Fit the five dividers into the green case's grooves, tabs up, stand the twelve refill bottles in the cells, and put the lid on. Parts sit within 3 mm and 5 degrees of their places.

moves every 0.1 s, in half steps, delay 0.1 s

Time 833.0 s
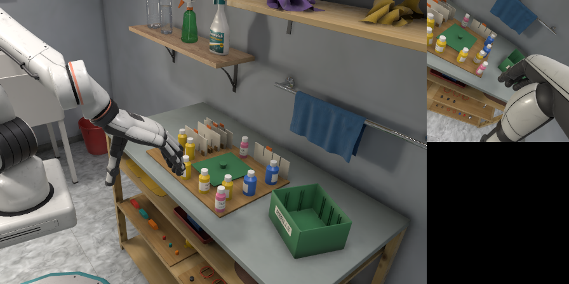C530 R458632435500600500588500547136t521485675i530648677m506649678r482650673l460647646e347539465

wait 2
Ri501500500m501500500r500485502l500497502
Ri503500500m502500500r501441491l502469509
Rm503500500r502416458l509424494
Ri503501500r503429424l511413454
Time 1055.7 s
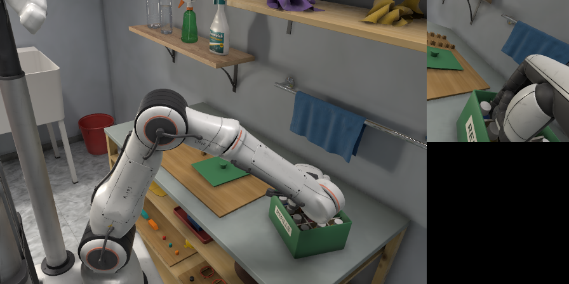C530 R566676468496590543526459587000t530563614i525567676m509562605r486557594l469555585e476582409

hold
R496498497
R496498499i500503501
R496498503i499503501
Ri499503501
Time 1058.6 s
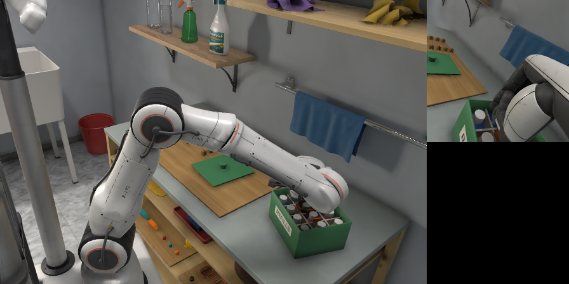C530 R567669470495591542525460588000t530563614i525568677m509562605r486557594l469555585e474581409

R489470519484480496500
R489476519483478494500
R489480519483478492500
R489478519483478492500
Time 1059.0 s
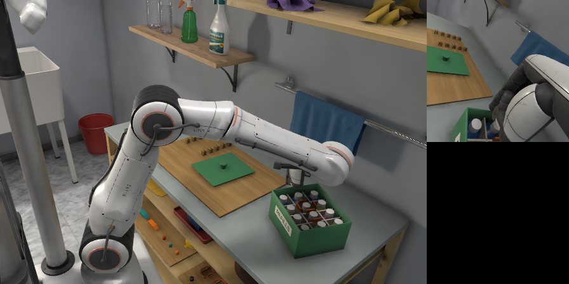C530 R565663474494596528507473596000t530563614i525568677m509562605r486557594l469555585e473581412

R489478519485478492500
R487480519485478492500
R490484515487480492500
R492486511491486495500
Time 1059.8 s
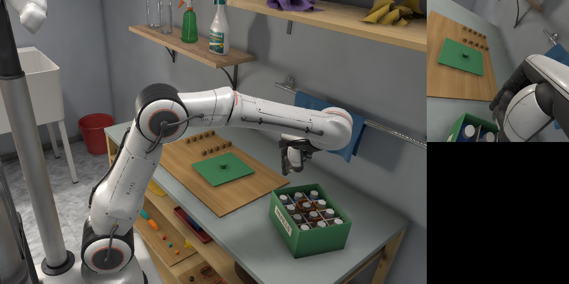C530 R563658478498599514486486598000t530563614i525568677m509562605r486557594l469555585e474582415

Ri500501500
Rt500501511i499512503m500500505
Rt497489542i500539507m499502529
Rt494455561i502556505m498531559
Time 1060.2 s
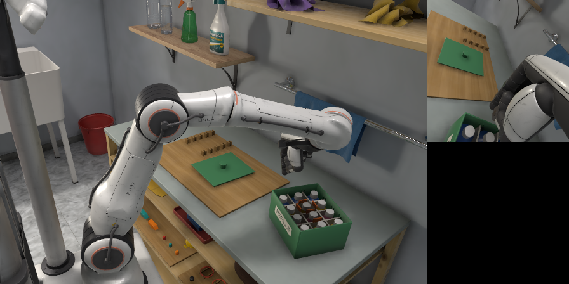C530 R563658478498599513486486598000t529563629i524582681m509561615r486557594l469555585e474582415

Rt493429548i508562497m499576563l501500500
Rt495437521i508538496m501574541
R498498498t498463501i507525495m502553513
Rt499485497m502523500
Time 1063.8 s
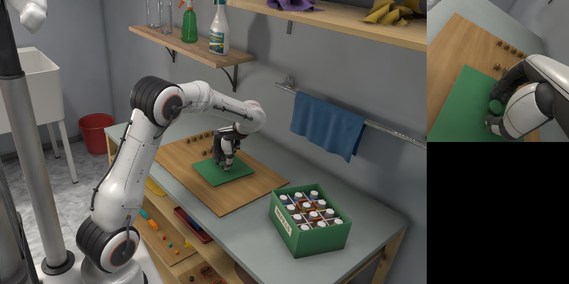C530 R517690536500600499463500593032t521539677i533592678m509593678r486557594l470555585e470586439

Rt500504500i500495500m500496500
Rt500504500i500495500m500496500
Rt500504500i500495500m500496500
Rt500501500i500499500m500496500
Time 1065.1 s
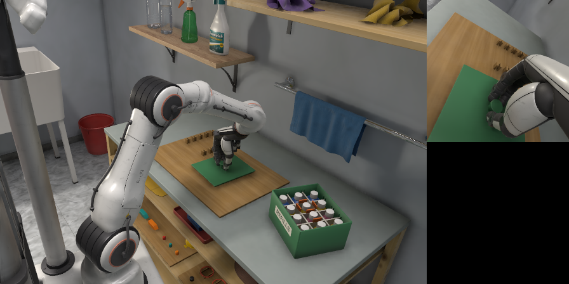C530 R518690536500600500463500593018t521546676i534584678m509586677r486557587l470556578e470586439

R498484498r500501496l500501497
R500462498r499501496l500501497
R503442494
R517438476502514500500t504529490m500487495r499502498l500501498
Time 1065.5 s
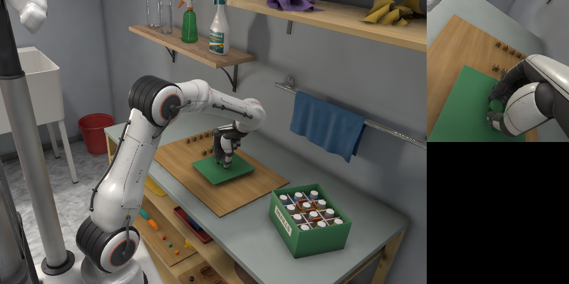C530 R518685536500600500463500593018t521546676i534584678m508586677r486558581l469558574e468584436

R532446456500528500500
R542452443500534500500
R542456441500536500500i497484494r500502499
R542458441500536500500
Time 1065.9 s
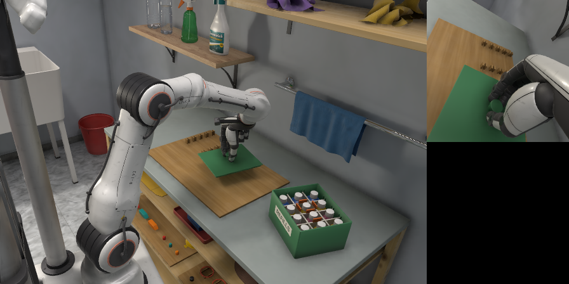C530 R525674527500600500483500599017t521546676i534584678m509585677r486560580l469559572e462580427

R544458441498536500500
R544460441498536500500
R542464441498536498500
R542468443498538498500
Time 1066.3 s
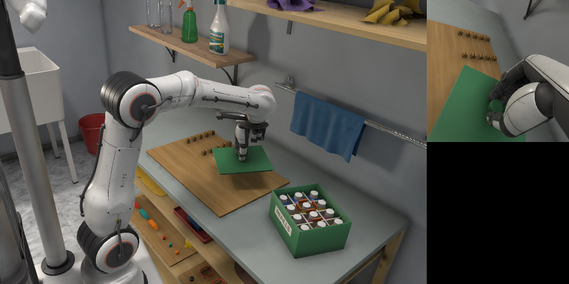C530 R534666514499600501511499599017t521546676i534584678m509585677r486561579l469559572e456577419

R542476443498536500500
R544484443498536500500
R544490441498536498500
R542496443498536498500
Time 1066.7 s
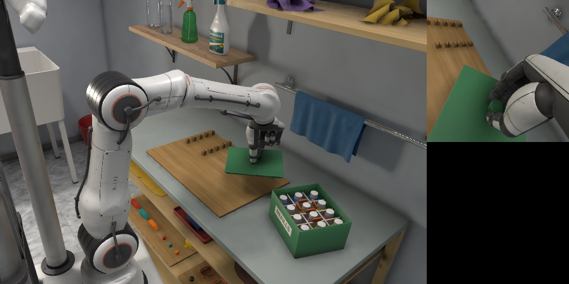C530 R543662504499600501535500594017t521546676i534584678m509585677r486561579l469559572e452576415

R542498443498536498500
R542500443498536500500
R544500443498536500500
R544500443498536498500
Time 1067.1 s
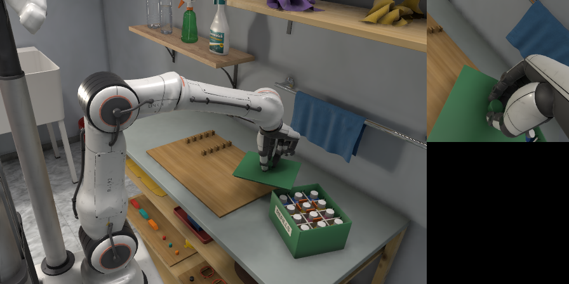C530 R552661491499600501559500580017t521546676i534584678m509585677r486561579l469559572e449575412

R544500443498536498500
R542500443498536498500
R544500443496536499500
R544500443496536499500
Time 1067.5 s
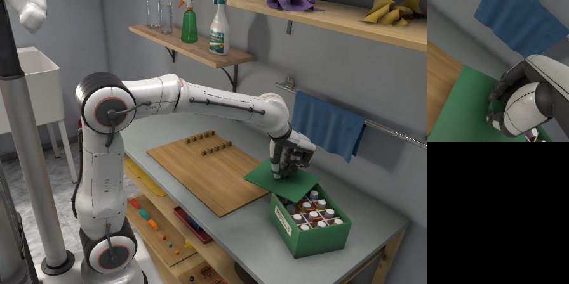C530 R562662479499600502579500561017t521546676i534584678m509585677r486561579l469559572e448575411

R544500443498536498500
R544500443498536498500
R544500443498536500500
R544500445496536499500
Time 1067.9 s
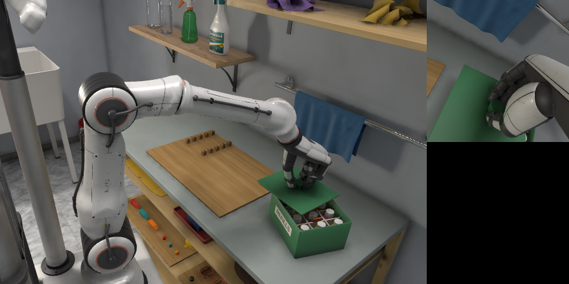C530 R571662467499600502593500537017t521546676i534584678m509585677r486561579l469559572e450575411

R542500445496536497500
R532500456498528498500
R522500469498518500500
R512498485496510499500
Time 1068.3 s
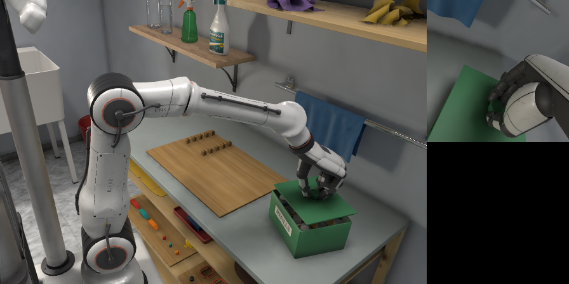C530 R581662455499600502599500511017t521546676i534584678m509585677r486561579l469559572e454576412

hold
R498498500
hold
hold
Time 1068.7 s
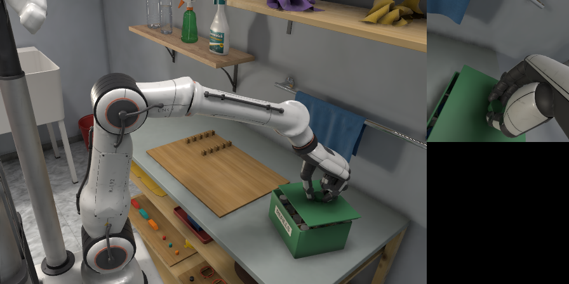C530 R582662454500600500600500508017t521546676i534584678m509585677r486561579l469559572e454576412

hold
R498500500
hold
hold
R498498500
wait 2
R485498506504500501500
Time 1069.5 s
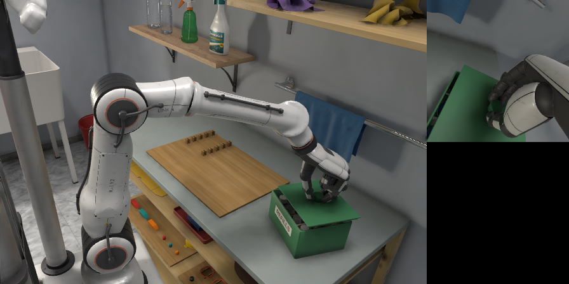C530 R582663454500600500600500508017t521546676i534584678m509585677r486561579l469559572e454576412

R474500511508500501500
R479502509
R490504503504500503500
R498508500503500504500
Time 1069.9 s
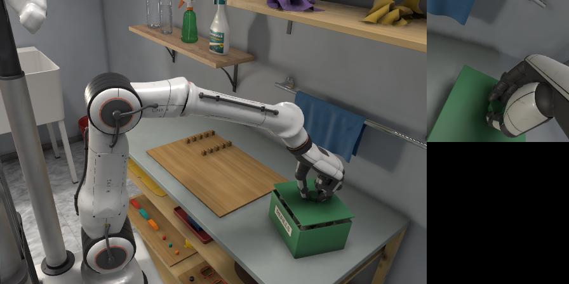C530 R578663456499600503600500508017t521546676i534584678m509585677r486561579l469559572e451576411

R500510498501500504500
R500508498
R500506498
R503504496
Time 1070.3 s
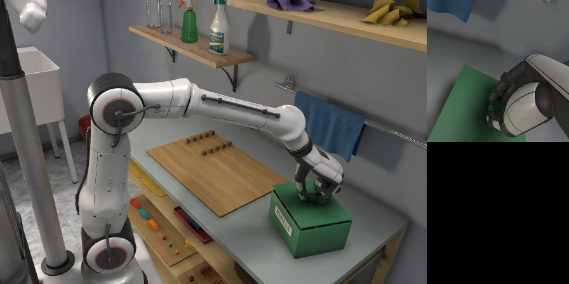C530 R578665456497600504600503508017t521546676i534584678m509585677r486561579l469559572e453576412

R505502495
R504502497
R500504500499500496500
R498506500
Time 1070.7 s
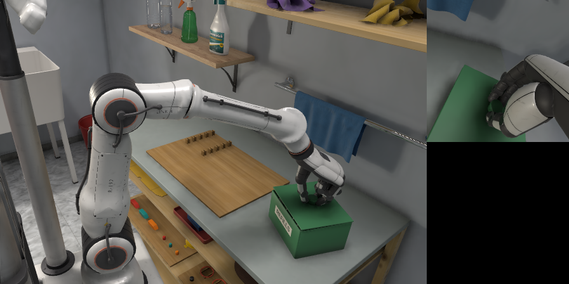C530 R579667455497600504600503508017t522545676i534584678m509584677r486561579l469559572e453576412

R496508501497500496500
hold
R496504499
R498504500
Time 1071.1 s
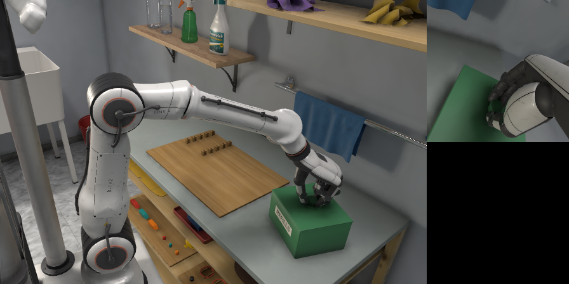C530 R578668456500600503600500508017t522546676i534584678m509585677r486561579l469559572e453576412

hold
hold
R498504500500502498500t501515495i498492497m500494497
Rt500501500i500499500m500499500
R498504500500500500500t500499500i500501500m500501500
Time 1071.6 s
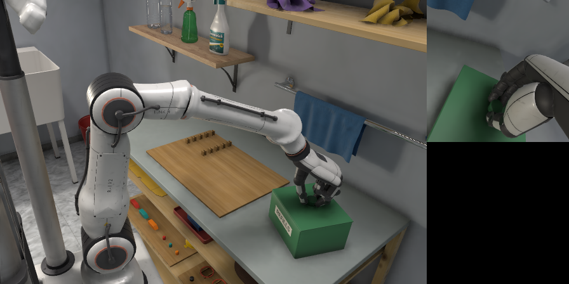C530 R578668456500600503600500507018t521545676i534585678m509585677r486561579l469559572e453576412

Rt500498500i500502500m500501500
Rt500498500i500502500m500502500
Rt500497500i500503500m500503500
R498502500t500491500i500511500m500511500r500498505l501498504
R498494500t500483500i500518499m500518500l500498505
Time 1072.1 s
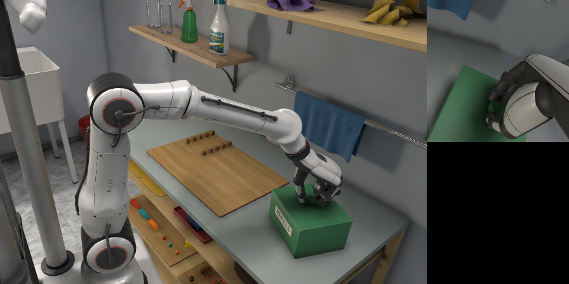C530 R578668456500600503600500507022t521543676i534586678m508587677r486561579l469559572e453576412

R496472499t500476500i500522499m500523500r500498510l501498508
R494446497t500486500i500514500m500514500r500498507l501499506
R479428491t500497501i500505501m500504501r500500505l500500504
R462422485t500504501i500499501m500497501r500500503l500500502
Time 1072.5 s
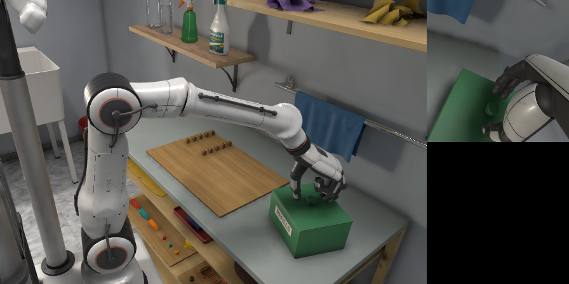C530 R578662456500600503600500507066t521522676i534609677m509610677r486558589l470556580e451576411

R450420481r500500503l500500503
R446426481t500502500l501500502
R454440484i500499500r500499502l501500502
R469460488l501499501
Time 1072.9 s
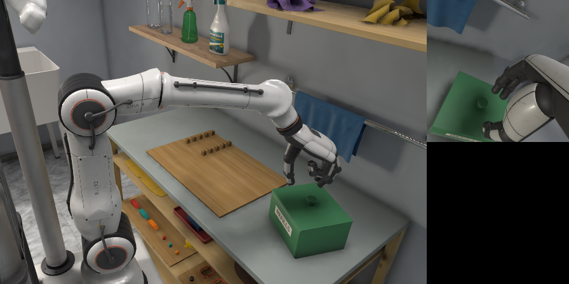C530 R567644452501600503600499507060t521526677i534608678m508607678r486558593l469556584e436575406

R485480494
hold
hold
hold
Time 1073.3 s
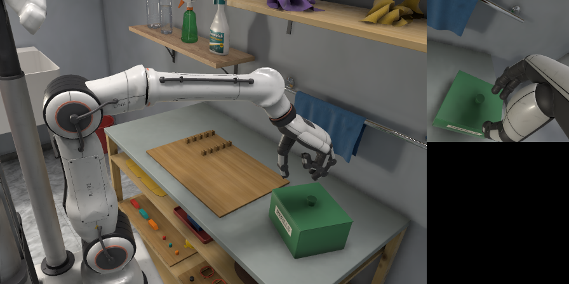C530 R564640451500600503600499507060t521526677i534607678m508607678r486557594l470555585e435575405

hold
hold
hold
hold
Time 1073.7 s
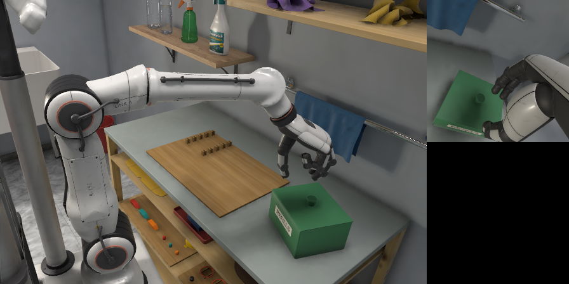C530 R564640451500600503600500507060t521526677i534607678m508607678r486557594l470555585e435575405

hold
hold
hold
hold
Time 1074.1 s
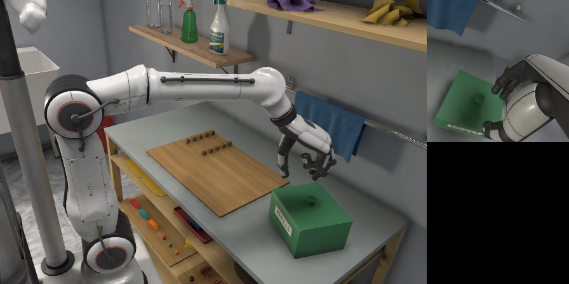C530 R564640451500600503600500507060t521526677i534607678m508607678r486557594l470555585e435575405

done
